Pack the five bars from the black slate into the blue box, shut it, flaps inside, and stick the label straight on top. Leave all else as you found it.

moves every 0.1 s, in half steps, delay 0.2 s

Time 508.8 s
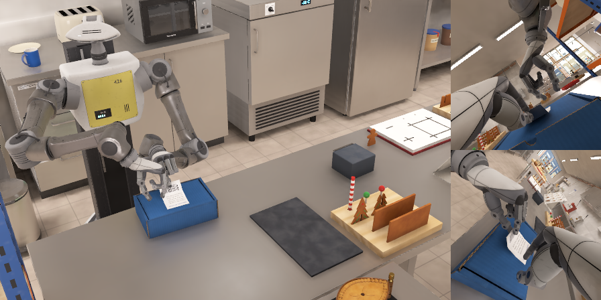C530 R436736585508596475595500532015t515529634i516572636m507547580r489544571e326702611 L443739604534560428471580553000t517456634i519445635m507451568r489453560e456774720

R521520522500502500500 Lt499492497
R498522511 Lt499492497
R495522509 Lt499492497
R498518503 Lt499491497
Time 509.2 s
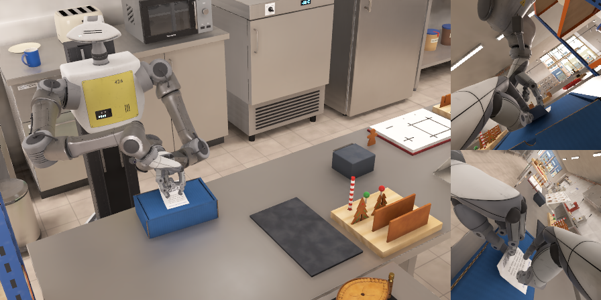C530 R448740592506597477595501532015t515529634i516572636m507547580r489544571e337704613 L443739604535560428470580552000t517456634i519445635m507451568r489453560e456773719

R500518500 Lt499491497i501510496
R499518497 Lt499496499i500504499
Ri500502500 Lt500499500i500499500
Ri500503501 Lt500500499
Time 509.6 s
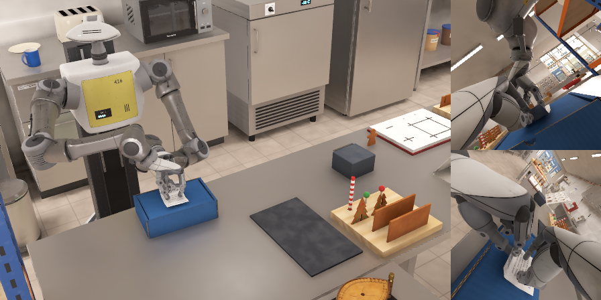C530 R448742593508597476595500532014t515528634i516571635m507547580r489544571e336706613 L443739604535560428470580553000t517458634i519445635m507451568r489453560e456773719

Lt500499499i500498500
Rt500501500i500502501 Lt500499499i500498500
Rt500506499i500497500m500500498r500500499 Lt500498499i500497500
Rt501511498i501492498m500500496r500500497 Lt500502499i500493500m500500501r500501501
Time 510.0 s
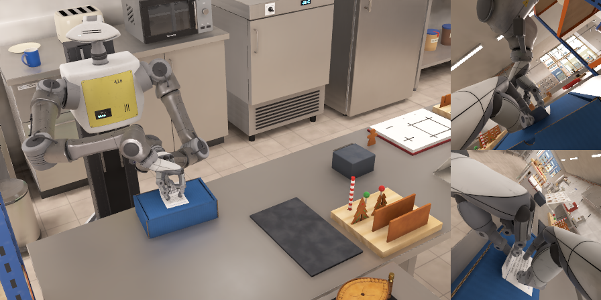C530 R448743593508597476595500532014t515528634i517571635m507547580r489544571e337706613 L443739604535560428470580553000t517461635i519445635m507451568r489453560e456773719

Rt501509498i501493498 Lt499507499i498489500m500502504r500502505
Rt500504499i501495499m500500496r500500497 Lt499509499i498489501m500502508r500503507
Rt499498500i500499500m500500497r500500497 Lt499508499m500501505r500503507
Rt499496501i500501501m500500497r500500497 Lt499506499r500501506
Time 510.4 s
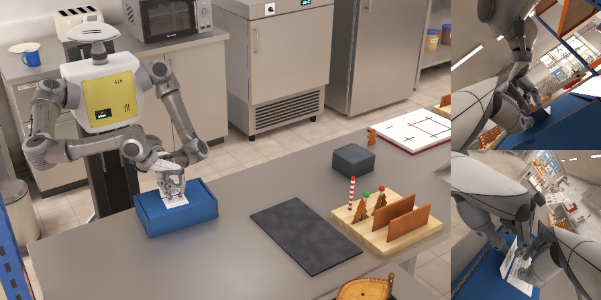C530 R448743593508597477595500532005t516536633i517568634m507547577r489544569e337706613 L443739604535560428470580552004t516465634i519438635m507452569r489454562e456773719

Rt499495501i500502501m500501498r500501498 Li499499500m500500502r500500504
Rt499495501i500503501m499500500r500501500 L499496506t500501500
Rt499495501m499500502r500500501 L497494510t500499500
Ri499504501m500500503r500500502 L495494511t500498501m500500502r500500501
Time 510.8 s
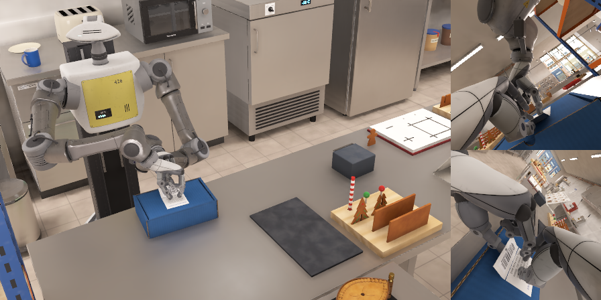C530 R448743593508597476595500532006t516536633i517567634m507547574r489544566e337706613 L443739604535560428470580552016t515474633i517431636m507453574r489457570e456773719

Rt499496501m500500503r500499502 L497494510m500500502
Rr500500502 L498494508t501497500m500500502
Rm500500502r500500502 L498494508t501497500m500500502
Lt501497500m500500502
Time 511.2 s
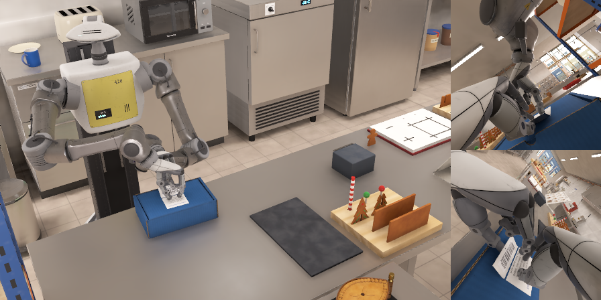C530 R448743593508597476595500532008t516533633i517568634m507547576r489544567e337706613 L443739605535560428470580552015t515473634i516430636m507453577r489456571e456774719

Lm500499502
Rm500500501 L496494507t501497499
hold
Rr500500501 L496494507
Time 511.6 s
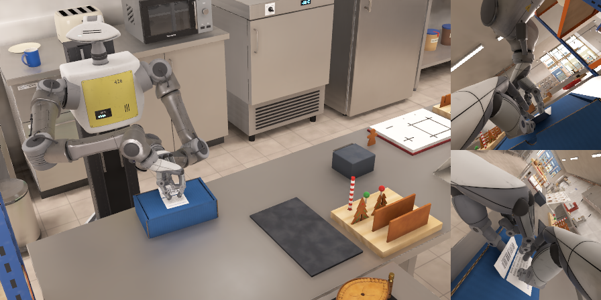C530 R448743593508597476595500532008t516533633i517568634m507547578r489544569e337706613 L442738605535560428470580552013t515471635i516430636m507453579r489456571e456774719

hold
L498494508
L498494508
L496494507
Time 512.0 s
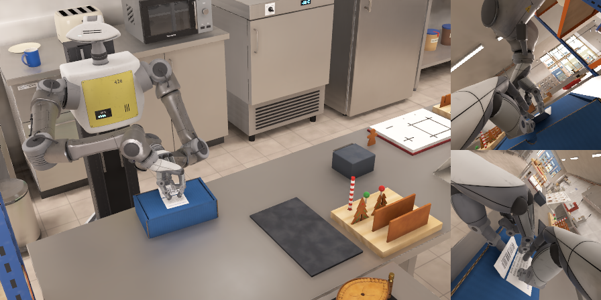C530 R448743593507597476595500532008t516533633i517568634m507547578r489544570e337706613 L442738606535560428470580552013t515471634i516430636m507453580r489456571e456774720

hold
L497494505
hold
hold
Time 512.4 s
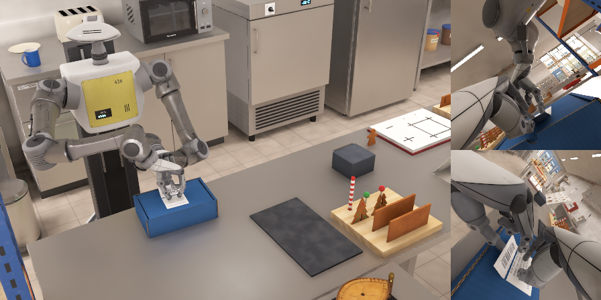C530 R448743593507597476595500532008t516533633i517568634m507547578r489544570e337706613 L442738606535560428470580552013t515470634i516430636m507453580r489456571e455774720

hold
L497494505
L498494508
hold
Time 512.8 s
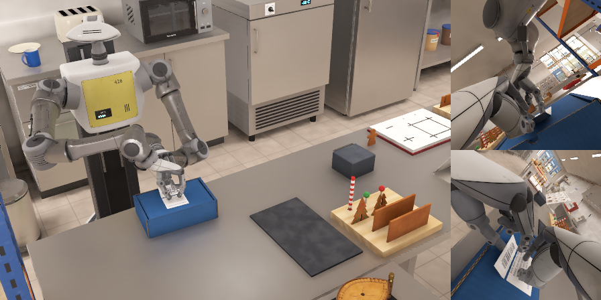C530 R448743593508597476595500532008t516533633i517568634m507547578r489544570e337706613 L442738606535560428470580552012t515470634i516430636m507453580r489456571e455774720

L498498503
L499500502
Rt499497501r500500499 L499498502t500500501
Ri500503501 L498498503
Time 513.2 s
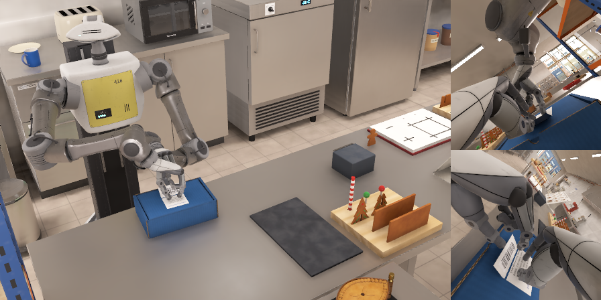C530 R448743593508597476595500532008t516533633i517568634m507547578r489544570e337706613 L442737607535560428470580552011t515469634i516430636m507453580r489456571e455774720

Rm500500499
hold
L501498503
hold
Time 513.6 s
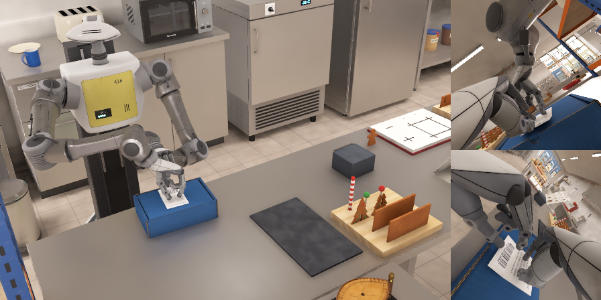C530 R448743593507597476595501532008t516533633i517568634m507547578r489544569e337706613 L441737608535560428470580552011t515469635i516430636m507453580r489456571e455774720

Rm500500501
Rr500500501 L499500502
Rt499496501
hold
Ri499504502
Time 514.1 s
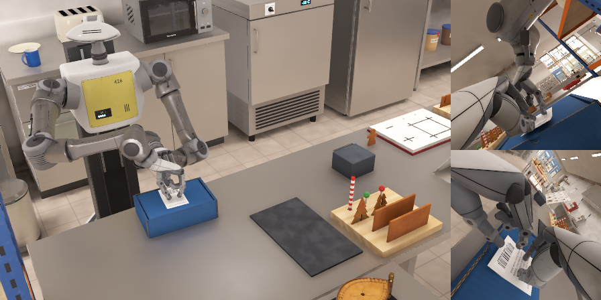C530 R448743593507597476595501532008t516533633i517568634m507547578r489544569e337706613 L441737608535560428470580552011t515469635i516430636m507453580r489456571e455774720

hold
hold
Rm499500501 L501500498
hold
L500500500
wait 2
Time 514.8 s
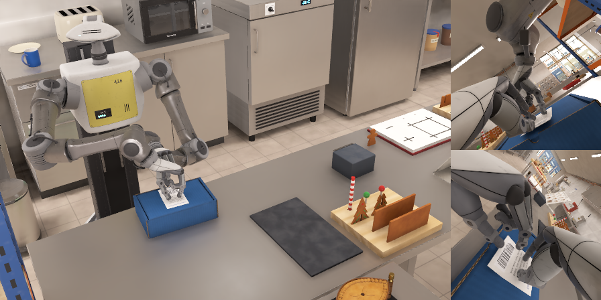C530 R448743593508597476595500532009t516532634i517568634m506546579r489544570e337706613 L441737608535560428470580552011t515469635i516430636m507453580r489456571e455774720

R496510500 L495498511
R495506501 L492492528
R497492501 L502482555t500504500i500496500e513506524
R501480494 L517472576504504500500t499507500i500493500e532502536
R514480473t500499500i500502500m500500501r500499501 L546466575512512503500t499510500i500490500e561488542
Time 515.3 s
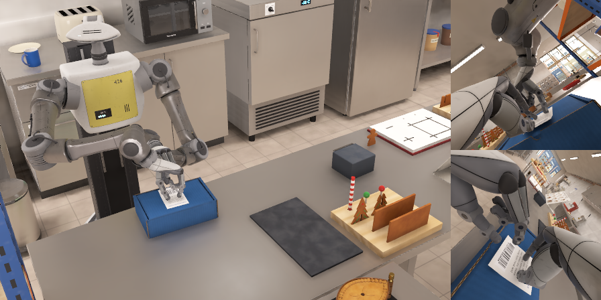C530 R447742593507597477595500532012t515530634i516570635m506547579r489544570e336706613 L440736612535560428470580553011t515469635i516430636m507453580r489456571e455775721

R522490457 L572464567518518504500t499510500i500489500e589470547
R517508468 L585466561520522505500t499507499e604454552
R506520487 L586466559522522506500e609442559
R497516498 L584464558523522505500
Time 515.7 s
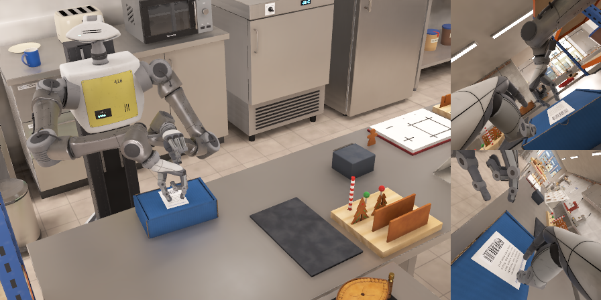C530 R451740586507597477595501532014t515529634i516572636m507547580r489543571e341703613 L452730627526568431475574563028t514480635i516419636m507453580r489456571e467773731

L574464555518522504500
R496496502 L545478534512514503500
R494482510 L514492511
R479476539
